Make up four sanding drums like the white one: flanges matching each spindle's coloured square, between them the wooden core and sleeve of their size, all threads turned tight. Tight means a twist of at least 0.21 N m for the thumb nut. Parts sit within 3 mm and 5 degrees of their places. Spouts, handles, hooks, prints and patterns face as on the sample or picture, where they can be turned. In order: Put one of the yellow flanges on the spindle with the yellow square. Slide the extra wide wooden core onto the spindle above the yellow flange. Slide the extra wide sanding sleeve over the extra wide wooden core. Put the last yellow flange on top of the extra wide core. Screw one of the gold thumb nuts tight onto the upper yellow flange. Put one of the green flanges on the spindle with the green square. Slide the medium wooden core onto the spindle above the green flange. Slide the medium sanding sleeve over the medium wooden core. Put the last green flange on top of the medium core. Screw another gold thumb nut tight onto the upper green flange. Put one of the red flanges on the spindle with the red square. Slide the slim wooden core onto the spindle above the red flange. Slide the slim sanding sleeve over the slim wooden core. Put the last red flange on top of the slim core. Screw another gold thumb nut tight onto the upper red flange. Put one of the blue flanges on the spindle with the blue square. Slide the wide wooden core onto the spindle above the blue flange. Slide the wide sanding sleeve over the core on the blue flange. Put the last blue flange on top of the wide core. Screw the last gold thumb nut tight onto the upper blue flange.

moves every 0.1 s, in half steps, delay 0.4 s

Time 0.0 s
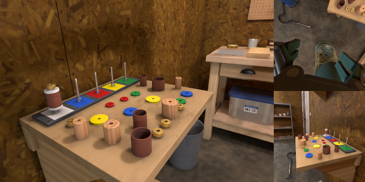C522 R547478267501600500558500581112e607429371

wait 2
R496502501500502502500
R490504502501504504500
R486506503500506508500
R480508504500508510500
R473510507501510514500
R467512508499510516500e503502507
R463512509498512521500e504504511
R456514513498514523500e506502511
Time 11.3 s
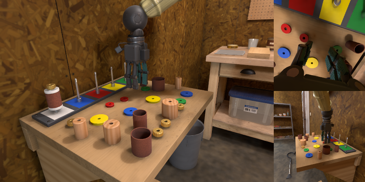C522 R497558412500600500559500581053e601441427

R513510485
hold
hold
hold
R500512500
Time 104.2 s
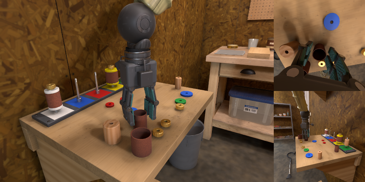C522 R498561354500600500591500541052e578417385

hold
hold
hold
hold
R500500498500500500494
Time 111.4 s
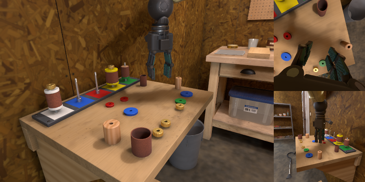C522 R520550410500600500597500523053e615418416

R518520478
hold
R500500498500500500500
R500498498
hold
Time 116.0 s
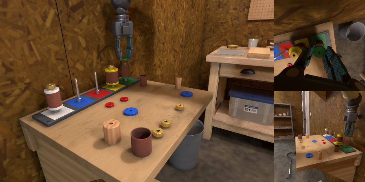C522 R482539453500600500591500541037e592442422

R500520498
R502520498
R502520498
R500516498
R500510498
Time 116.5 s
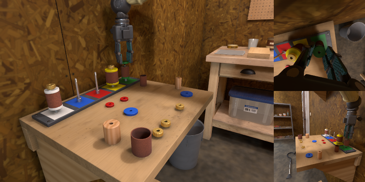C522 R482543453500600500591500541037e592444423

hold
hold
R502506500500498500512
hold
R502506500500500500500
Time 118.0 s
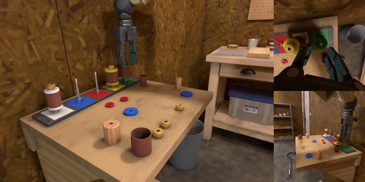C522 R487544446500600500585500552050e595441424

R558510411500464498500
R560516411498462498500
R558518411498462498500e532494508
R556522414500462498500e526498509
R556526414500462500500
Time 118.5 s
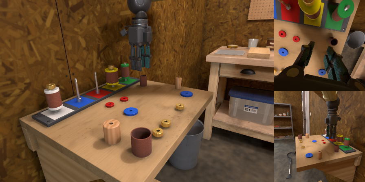C522 R502544423500600501565500576042e609432425

R554530414498464500500
R554534414500466498500e504498499
R552538421500468498500
R547542428500468498500
R538536442498472500500
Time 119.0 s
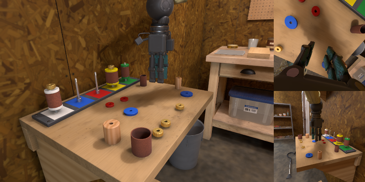C522 R518550400499600501535500594042e618429426

R525526460498476500500
R514516479500482500500e495512507
R506508491e497510507
Re499504504
R500498500498500498500
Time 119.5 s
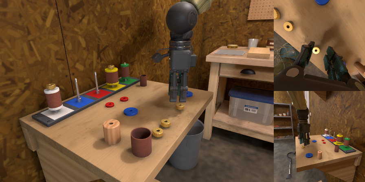C522 R530560381500600500507500600042e616428425

hold
R500500500500500500500
R498506498
R498516498
R498524500
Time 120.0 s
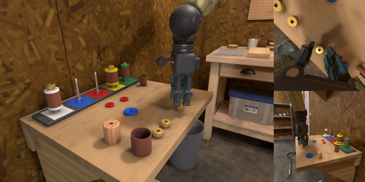C522 R532561380500600500501500600042e615430426

R500526500
R502520500
hold
hold
R500498498500500500476
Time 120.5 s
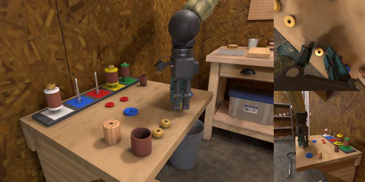C522 R531565380500600500501500600042e613431426

hold
hold
hold
hold
hold
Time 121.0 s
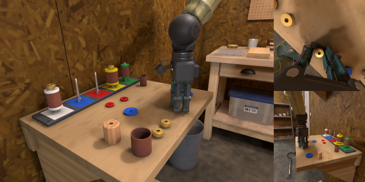C522 R531567380500600500501500600027e612431426

R500490500500494500500
R498476502500488500500
R491462514500480500500e527504515
R481452528500472500500e532512520
R470452545500468500500e531518522
R460454557500466500500e523520522
R455458564502466500500e514522520
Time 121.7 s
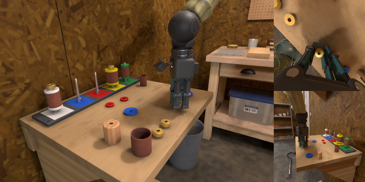C522 R531564380500600500495500600026e613431426

R454464566502464500500
R454470568502464500500
R454472568500464500500
R453474570500462502500
R453476570502462502500e490526512
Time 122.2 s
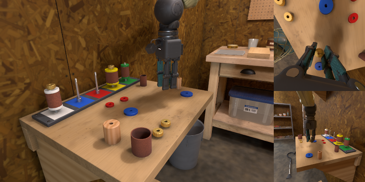C522 R521552394500600500465500594026e620436432

R452478568502462502500
R453480570502462500500
R451480571502462500500
R451482571502462502500
R453484570500462502500e472526503
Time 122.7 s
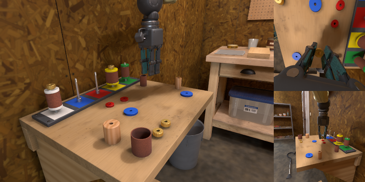C522 R509545413500600500435501576026e619442436

R453486570500462502500e468528502
R451488573502464502500e463526497
R451490571502466502500
R455490564502466500500
R463494552502466502500
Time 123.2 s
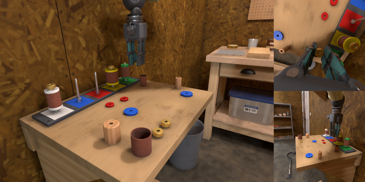C522 R495540433500600499413501549026e612448436

R472496536502468502500
R484496523502472502500
R492496512502482500500
R498498502500492500500
hold
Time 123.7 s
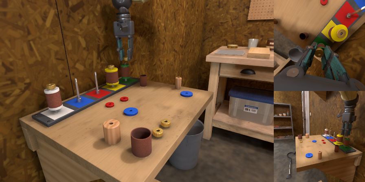C522 R484538450500600499402500518026e601455435

hold
R500508498
R499516496
R500520498
R500518498
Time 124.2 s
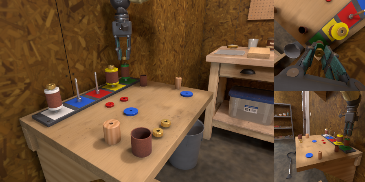C522 R482538452500600500400500507026e599456434

R502510498
R499502496
hold
hold
R500500498500536502500e502500502
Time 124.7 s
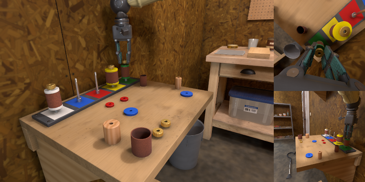C522 R482542452500600500400500507026e598458434

R500500498500574502500
R500500500500594500500
R500498498500602500500e491480487
R500498498500606500500
R500498500498606500500
R500498500500608500500e490478482
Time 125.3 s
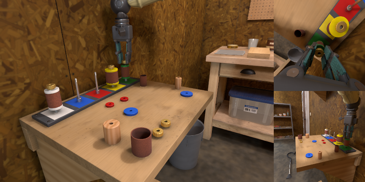C522 R482543452500600500405500533026e598457434

R500498500500612500500
R502498500500610500500
R502498498500612500500e485472476
R502498498500612498500
R502498498498612500500
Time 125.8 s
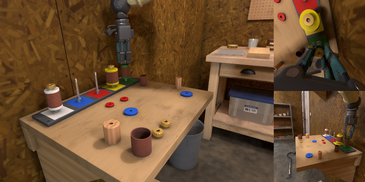C522 R482543453500600500474500597026e596451430

R502498498500612500500e484474472
R502498498500612500500
R502498498498612500500
R502498498498612500500e477472464
R501498496500612500500
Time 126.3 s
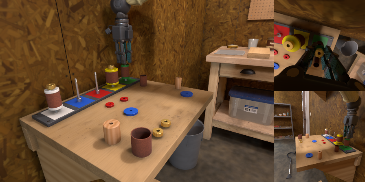C522 R482543453500600500570500572026e592443423

R501498496500612498500e474476460
R501498496500612498500
R501498496500610500500
R501498496500602500500e473482458
R501498496500590500500
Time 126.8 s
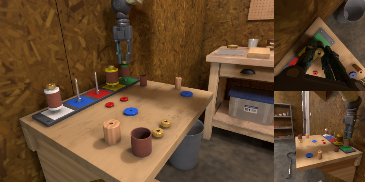C522 R482543453500600500597500476026e586436414

R501496496500558500500
R501496496500524500500
hold
hold
R501498496500498500510
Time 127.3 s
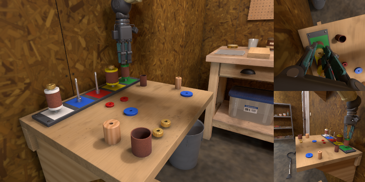C522 R482543453500600500536500407026e579431403

hold
hold
R500498498
R500500500500488498500
R500500500500454498500
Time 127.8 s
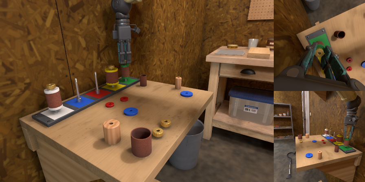C522 R482543453500600500525500403026e578431401

R500500502500422500500e526514538
R500498502500402502500
R500498502500392500500e532522549
R498498500502388500500
R498500500502388500500
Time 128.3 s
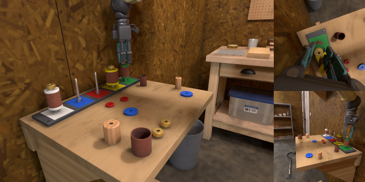C522 R482543453501600500540500408036e578432403

R500500498500388500500e527528542
R500498498500388500500
R498498500500388500500e524532538
R498498498500388500500
R498500498500388500500
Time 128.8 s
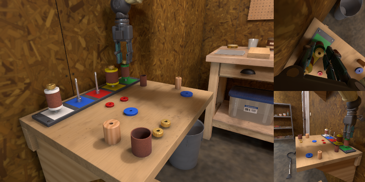C522 R482543453500600500598500482036e586437414

R499500496500390500500e518528527
R499500496502390500500
R499498496502388500500e517528525
R501498496500388500500
R502500498500390500500
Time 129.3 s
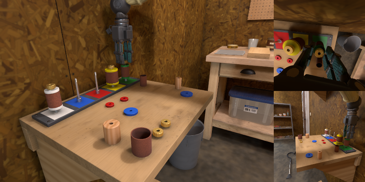C522 R482543453500600500565500576036e592444423

R502500498500392500500
R501498496500392500500e512526520
R501498496500392500500
R502500498500394500500
R502500498502404500500e507520513
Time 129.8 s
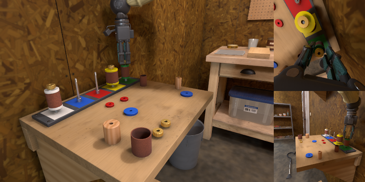C522 R482543453500600500479500598036e596452430

R502498498502418500500
R502498498500452500500
hold
hold
R500498498500500500481
